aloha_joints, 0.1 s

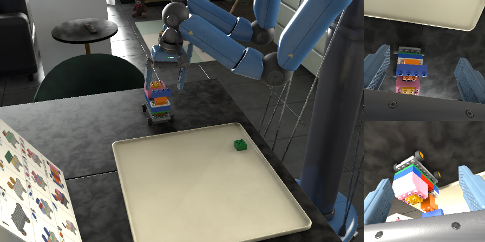R joints 19 -3 124 24 -113 -75, 419 -242 913, 21 33 -92, -91 41 -6, 94. L joints -26 19 103 0 -112 -63, 511 2 945, 16 -8 -98, 99 1 16, 94. Torso joints 693. Base. Camera 747 1131 1542, -21 -82 -53, -97 26 -1
[-0.460, 0.332, 1.805, 0.001, -1.956, -1.103, 1.00, 0.325, -0.060, 2.156, 0.417, -1.964, -1.300, 1.00, 0.693, 0.000, 0.000, 0.000]

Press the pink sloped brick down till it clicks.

[-0.460, 0.332, 1.805, 0.001, -1.956, -1.103, 1.00, 0.276, -0.040, 2.137, 0.373, -1.954, -1.307, 1.00, 0.693, 0.000, 0.000, 0.000]
